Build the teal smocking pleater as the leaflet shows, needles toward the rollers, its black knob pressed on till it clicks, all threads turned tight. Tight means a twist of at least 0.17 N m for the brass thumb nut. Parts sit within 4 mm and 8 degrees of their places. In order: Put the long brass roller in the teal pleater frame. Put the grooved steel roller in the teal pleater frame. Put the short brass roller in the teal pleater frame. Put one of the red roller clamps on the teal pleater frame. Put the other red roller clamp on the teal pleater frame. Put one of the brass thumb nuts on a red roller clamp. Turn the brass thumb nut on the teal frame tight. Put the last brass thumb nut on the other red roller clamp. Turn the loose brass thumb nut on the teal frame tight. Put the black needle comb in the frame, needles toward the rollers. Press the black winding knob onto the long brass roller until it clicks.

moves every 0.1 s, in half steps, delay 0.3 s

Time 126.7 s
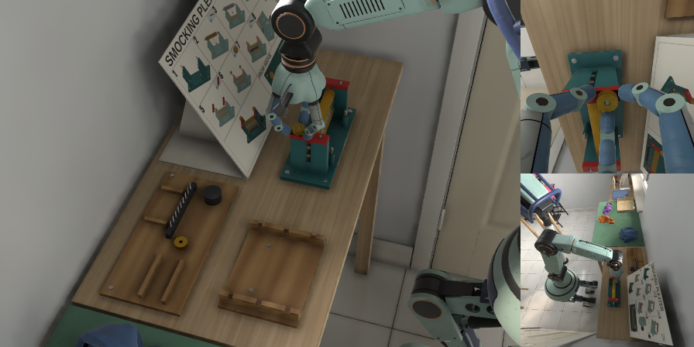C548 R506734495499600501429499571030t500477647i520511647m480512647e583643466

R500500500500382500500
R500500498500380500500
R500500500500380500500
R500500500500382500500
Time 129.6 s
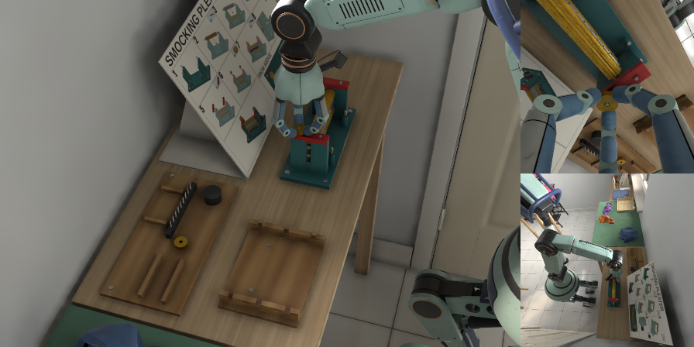C548 R507734496500600501494500400017t500484646i515506646m486510646e583643466

R498498500500610500500
R498498500500608500500i467488477m528478477
R498498500500610500500
R500498502500610500500
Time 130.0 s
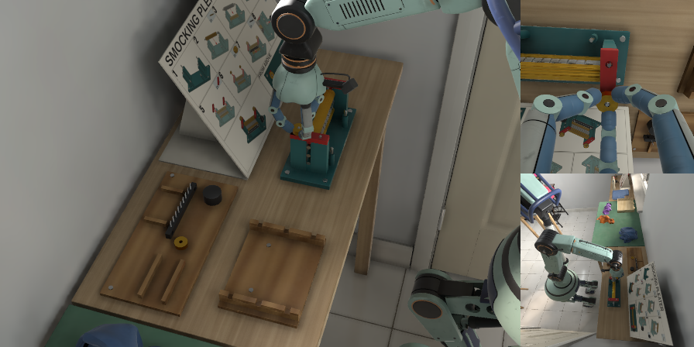C548 R507734495500600500423500436016t500484646i515506646m486510646e583643466

R500498502500608500500
R500498502500608498500
R500498502500610498500i467489477m528478477
R500500502502610500500
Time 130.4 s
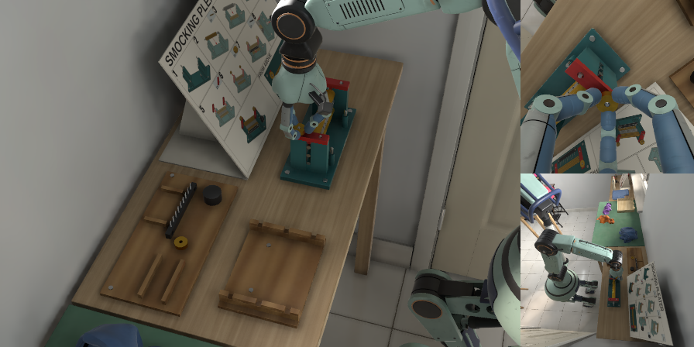C548 R506734495499600500401499512016t500484646i514506646m486510646e583643466

R500500502502608500500
R502498502500610500500i466490476m527476476
R502498502500610500500
R502500502500602500500i464495476m524472476
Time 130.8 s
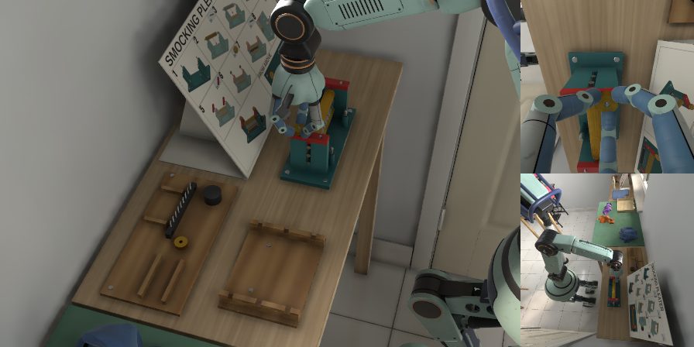C548 R506734495500600500441500581016t500484646i515505646m487511646e583643466

R502498502500564500500
R500498502500524500500t501523486i463499477m520469476
Rt501524486i462501477m519468477
R502498502502502500500t501524486m519467477
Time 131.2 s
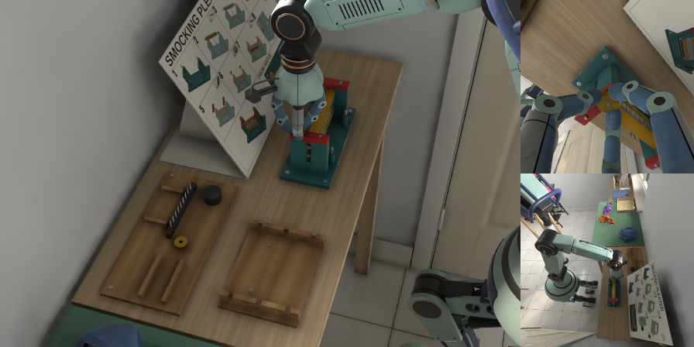C548 R506734495499600500511500599017t500484646i516501645m491514645e583643466

Rt501524486i462502477m519466476
Rt501524486i462503477m518465476
R502498502500504500500t501524486i461504477
R502498502500522500500t502524486i461505477m518464476
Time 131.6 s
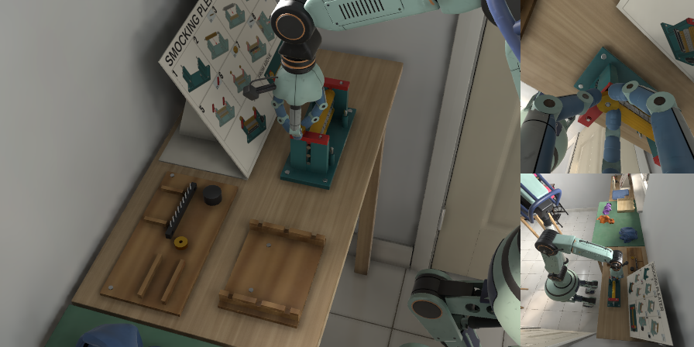C548 R506734495500600500516500599016t500484646i516501645m490514645e583643466

R502498502500540500500t502524486
R502498502500546500500t502524486m518463475
R502498502500546500500t502524486
R502498502500530500500t502524486
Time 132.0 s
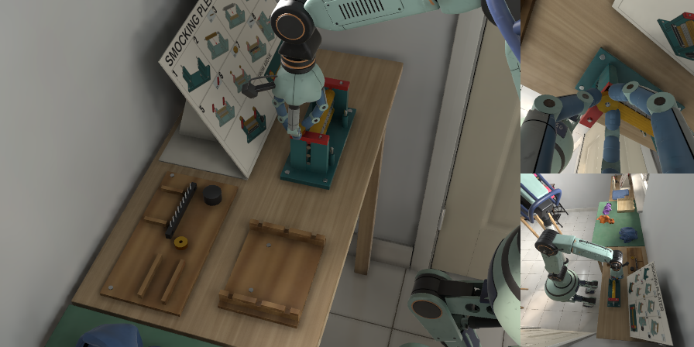C548 R506734495499600500525500597016t500484646i516501645m490514645e583643466

Rt502524486
Rt502524486i463506479
Rt502526485i475492484m519464475
Rt501521489i491484490m518476483
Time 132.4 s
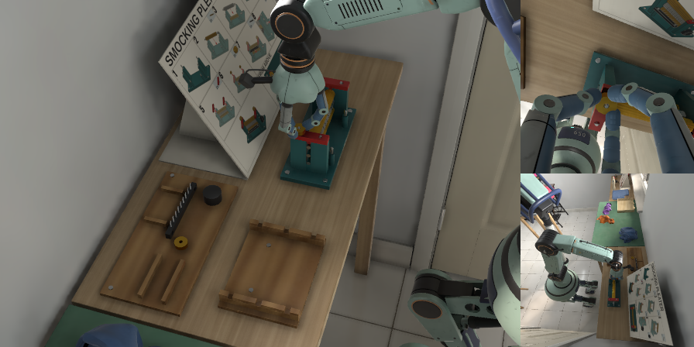C548 R506734496499600500548500587015t500484646i510508645m489514646e583643467

R504500494500500498500t500507497i498495497m507492496
Rt500499500i502501500m500501500
Rt500497500i503503500m498502500
Rt500495500i504503501m497502500
Rt500493500i514502505m495501500
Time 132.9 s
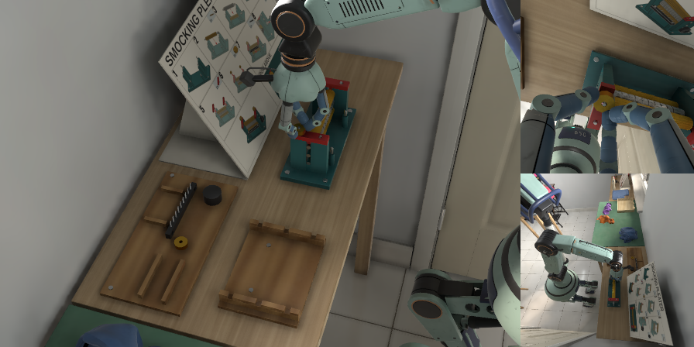C548 R506734496499600500549500587018t500481647i495515639m486511646e583643467

Rt500496500i520499507m494501500
Ri523499507m495500500
Ri519500505
Ri509497502
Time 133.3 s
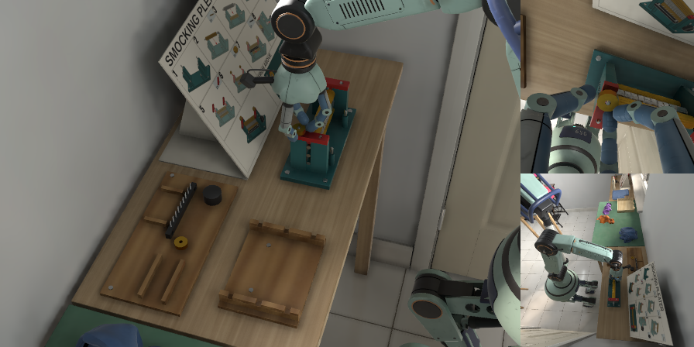C548 R507734495500600500549500587026t500476647i499518639m483513646e583643466

Ri502497500m499499500
Ri499497500
hold
hold
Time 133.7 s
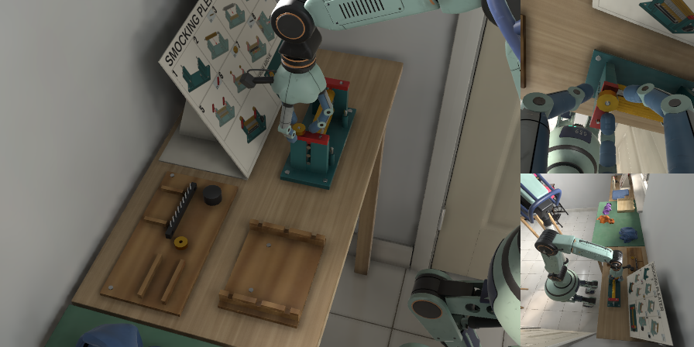C548 R506734495500600500549500587037t500474647i523516647m478513646e583643466

R500500500500478500500
R500500500500452500500
R500500500500422500500
R500500500500398500500
